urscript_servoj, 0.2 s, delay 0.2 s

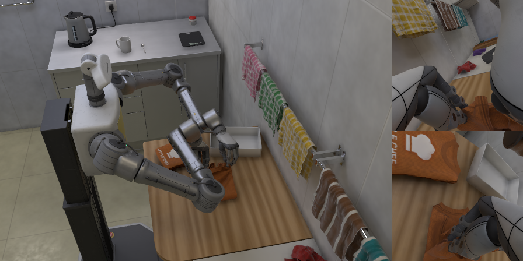R joints 59 29 -75 129 46 -101 40, 451 -15 127, 0 -51 -86, 50 74 -44, 0, tips 17 42 135, 26 56 136, 6 55 135, -11 51 131. L joints 60 49 -84 111 40 -15 43, 586 -14 128, 0 -41 -91, -50 79 -35, 0, tips 17 -40 134, 27 -55 136, 4 -56 136, -11 -51 131. Torso joints 774. Base. Camera 240 -1277 1400, 12 76 -63, 98 -18 -3
servoj([1.0235, 0.4993, -1.3076, 2.2544, 0.8062, -1.7603, 0.6913]) # right
rq_move(255) # right
set_thumb([0.017, 0.042, 0.135]) # right
set_index([0.026, 0.056, 0.136]) # right
set_middle([0.006, 0.055, 0.135]) # right
set_ring([-0.011, 0.051, 0.131]) # right
servoj([1.0406, 0.8548, -1.4720, 1.9286, 0.6953, -0.2593, 0.7499]) # left
rq_move(255) # left
set_thumb([0.017, -0.040, 0.134]) # left
set_index([0.027, -0.055, 0.136]) # left
set_middle([0.004, -0.056, 0.136]) # left
set_ring([-0.011, -0.051, 0.131]) # left
set_torso([0.774])
set_base([0.000, 0.000, 0.0000])

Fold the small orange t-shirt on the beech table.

servoj([1.0453, 0.3876, -1.4047, 2.1199, 0.7705, -1.7515, 0.7126]) # right
set_thumb([0.022, 0.079, 0.117]) # right
set_index([0.020, 0.035, 0.126]) # right
set_middle([0.006, 0.046, 0.130]) # right
set_ring([-0.011, 0.052, 0.131]) # right
servoj([0.9827, 0.8877, -1.5098, 1.8683, 0.7040, -0.1153, 0.6857]) # left
set_thumb([0.021, -0.075, 0.118]) # left
set_index([0.019, -0.033, 0.125]) # left
set_middle([0.006, -0.045, 0.130]) # left
set_ring([-0.011, -0.052, 0.131]) # left
